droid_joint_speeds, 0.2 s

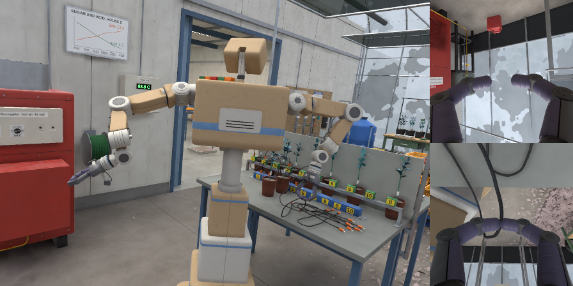R joints -24 92 -76 129 -3 -20 -126, -81 -361 128, -22 29 -93, -80 -60 0, 0, tips 0 -9 130, 0 6 131. L joints -48 67 -100 88 70 -74 78, -276 680 211, -18 84 -51, -98 -21 0, 25, tips 0 21 130, 0 -20 131. Torso joints 678. Base. Camera -1373 183 625, 98 -6 -18, -4 -99 9

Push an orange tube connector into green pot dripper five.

[-0.31, 0.03, -0.37, -0.33, 0.80, 0.45, -0.08, 1.00, 0.000, 0.000, 0.000, 0.000, 0.000, 0.000, 0.00, 0.00, 0.00, 0.00, 0.00, 0.00, 0.00, 0.80, 0.000, 0.000, 0.000, 0.000, 0.000, 0.000, 0.000, 0.000, 0.000, 0.00]
